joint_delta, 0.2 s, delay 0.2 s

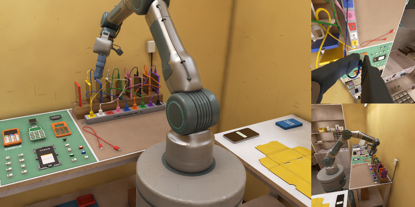R joints -23 36 79 22 81 -71, 516 313 214, -38 25 -89, -92 -1 39, 11. Torso joints 171. Base. Camera -764 212 622, 91 -11 -39, -11 -99 3

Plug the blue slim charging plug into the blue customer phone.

R513506440484480351497 B500500500
